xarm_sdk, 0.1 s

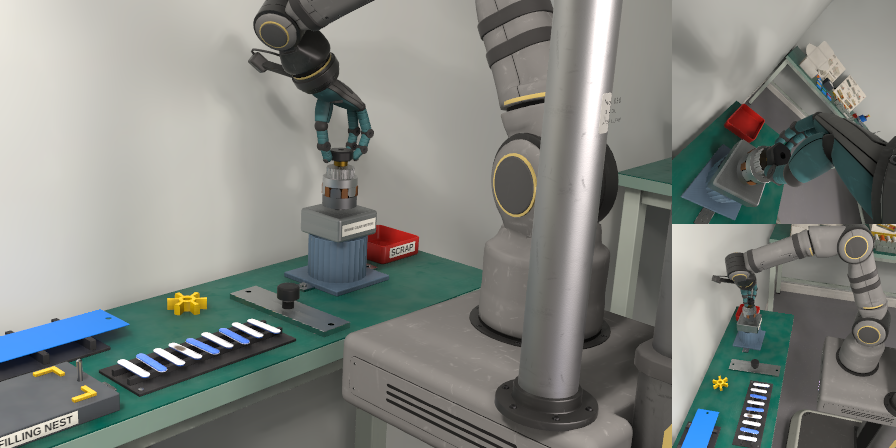R 470 -82 988, 0 -1 -100, -12 -99 1, 29, tips 13 19 105, 20 59 106, 5 61 106. Base. Camera -483 821 1264, 70 -66 -28, -68 -73 3
arm.set_servo_cartesian([469.6, -81.6, 987.8, 179.7, -0.1, -6.9])
arm.set_gripper_position(302)
arm.move_thumb(12.9, 19.0, 104.7)
arm.move_index(20.1, 59.2, 105.9)
arm.move_middle(5.0, 61.4, 105.5)
base.move(0.0, 0.0, 0.0)

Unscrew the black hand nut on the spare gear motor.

arm.set_servo_cartesian([470.1, -80.5, 988.6, 179.7, -0.1, 10.1])
arm.set_gripper_position(132)
arm.move_thumb(14.9, 39.0, 98.7)
arm.move_index(19.1, 46.2, 102.9)
arm.move_middle(5.0, 51.4, 102.5)
